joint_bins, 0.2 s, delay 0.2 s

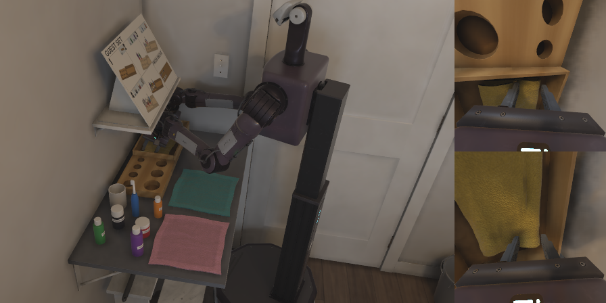R joints 35 -2 -13 54 -3 -64 87, 697 -129 38, 41 2 -91, 86 33 39, 45. L joints 27 3 -28 70 -11 -71 -32, 631 74 38, 41 1 -91, 86 33 39, 45. Torso joints 836. Base. Camera -305 1380 1160, 32 -76 -57, -90 -43 7

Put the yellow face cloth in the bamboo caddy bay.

130 127 128 126 128 128 128 103 129 128 129 126 127 128 127 104 128 128 128 128
